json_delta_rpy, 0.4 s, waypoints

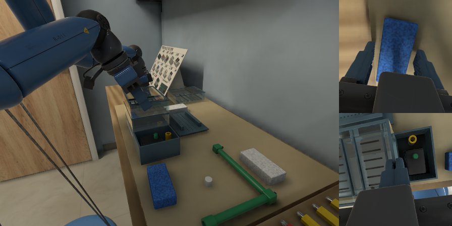R 387 40 161, 47 1 -88, 0 -100 -1, 3. L 486 403 49, 23 -4 -97, -18 -98 0, 64. Base. Camera 288 -417 347, 32 85 -42, 93 -36 -2

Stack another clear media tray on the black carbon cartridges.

{"right": {"position": {"x": -0.1, "y": -0.1, "z": -2.4}, "rotation": {"roll": -0.5, "pitch": 0.0, "yaw": -0.5}, "grip": 0.19}, "left": {"position": {"x": 0.1, "y": 0.1, "z": 0.7}, "rotation": {"roll": 0.1, "pitch": -0.1, "yaw": 0.0}, "grip": 0.26}, "base": {"forward": 0.2, "left": 0.0, "turn_left": 0.0}}
